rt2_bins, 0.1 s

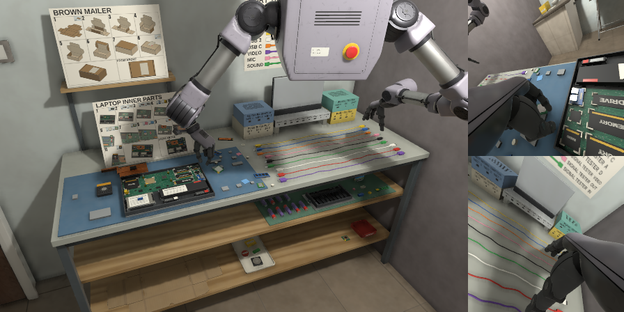R 320 -370 173, 0 0 -100, 97 25 0, 96, tips 15 -12 123, 26 105 124, 5 106 125, -16 106 122, -40 102 103. L 192 399 58, -3 3 -100, 42 91 1, 9, tips 15 -29 124, 22 -64 126, 5 -43 74, -11 -40 66, -27 -38 60. Base. Camera -1025 301 814, 86 -2 -52, -2 -100 0

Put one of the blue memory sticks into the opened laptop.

0 128 128 128 128 128 128 0 128 128 128 128 128 128 128 128 128 128 128 128 128 128 128 135 127 128 129 128 141 231 128 128 128 128 128 128 128 128 128 128 128 128 128 128 128 128 128 128
